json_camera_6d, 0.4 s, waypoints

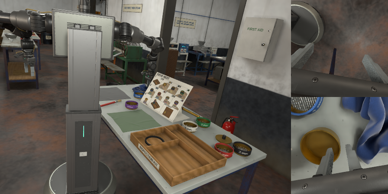R 34 -101 2008, -12 93 33, -53 -35 78, 28. L -870 -182 1541, -11 94 34, -73 -31 61, 110. Base. Camera 654, 12 -93 -34
{"right": {"position": [0.034, -0.101, 2.008], "rotation": [-0.842, 0.082, -0.533, -0.526, -0.347, 0.777], "gripper": 0.028}, "left": {"position": [-0.870, -0.182, 1.541], "rotation": [-0.676, 0.176, -0.716, -0.729, -0.307, 0.612], "gripper": 0.110}, "base": [0.000, 0.000, 0.000]}

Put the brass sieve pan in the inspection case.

{"right": {"position": [0.030, -0.062, 2.022], "rotation": [-0.842, 0.084, -0.532, -0.525, -0.348, 0.776], "gripper": 0.028}, "left": {"position": [-0.870, -0.182, 1.541], "rotation": [-0.676, 0.176, -0.716, -0.729, -0.307, 0.612], "gripper": 0.110}, "base": [0.000, 0.000, 0.000]}
